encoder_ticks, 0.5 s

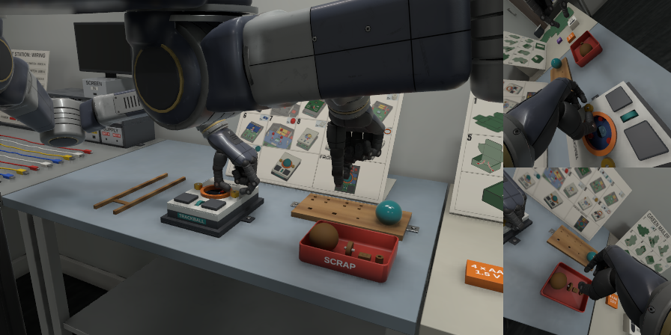R joints 97 100 -88 133 74 -56 45, 370 -294 153, 0 1 -100, 100 0 0, 12, tips 15 28 124, 15 66 126, 6 44 74, -10 40 66, -21 39 59. L joints 22 60 -76 90 77 -69 -30, 427 -52 50, 0 0 -100, -1 100 0, 11, tips 18 -29 106, 17 -65 108, 7 -43 74, -10 -40 66, -22 -39 59. Torso joints 519. Base. Camera -270 -466 382, 83 45 -32, 48 -88 0
3150,3188,1052,3563,2889,1410,2563,12,15,28,124,15,66,126,6,44,74,-10,40,66,-21,39,59,2298,2732,1182,3071,2923,1258,1711,11,18,-29,106,17,-65,108,7,-43,74,-10,-40,66,-22,-39,59,519,0,0,2048

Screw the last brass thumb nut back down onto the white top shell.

3149,3188,1051,3563,2888,1409,2563,12,15,27,124,15,66,126,6,43,74,-10,40,66,-21,39,59,2227,2589,1197,3257,2316,1072,2546,11,17,-30,106,17,-64,108,7,-43,74,-10,-40,65,-21,-39,59,519,0,0,2048
